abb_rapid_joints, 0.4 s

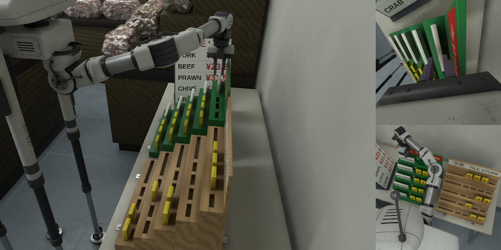R joints 4 108 -92 68 -73 94 -26, 774 321 294, 1 1 -100, 100 1 1, 22. Torso joints 685. Base. Camera 760 -900 783, -8 84 -54, 99 11 3
MoveAbsJ [4.0,108.0,-91.8,67.6,-72.9,94.3,-26.3], vmax, fine, tool0;
g_MoveTo 22.0;
Set_torso [684.6];
Set_base [0.0,0.0,0.0];

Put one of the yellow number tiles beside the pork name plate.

MoveAbsJ [18.9,110.5,-87.6,79.8,-70.5,95.3,-28.0], vmax, fine, tool0;
Set_base [-0.1,0.0,0.0];
